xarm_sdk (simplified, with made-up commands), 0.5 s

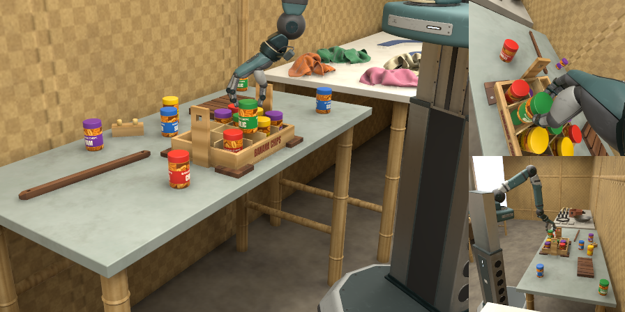R 474 -223 166, 0 0 -100, 87 -50 0, 47, tips 15 15 124, 21 78 125, 4 77 125. Base. Camera 1158 1019 572, -43 -83 -37, -89 46 -1
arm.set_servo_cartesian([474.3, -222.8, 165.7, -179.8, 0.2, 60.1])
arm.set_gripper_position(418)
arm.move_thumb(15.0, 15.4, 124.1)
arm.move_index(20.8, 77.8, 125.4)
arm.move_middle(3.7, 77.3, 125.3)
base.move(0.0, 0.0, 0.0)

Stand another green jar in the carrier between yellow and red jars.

arm.set_servo_cartesian([474.2, -223.8, 151.6, -180.0, 0.6, 60.7])
arm.set_gripper_position(283)
arm.move_thumb(14.7, 27.4, 122.6)
arm.move_index(21.0, 70.5, 124.5)
arm.move_middle(4.3, 73.5, 124.4)
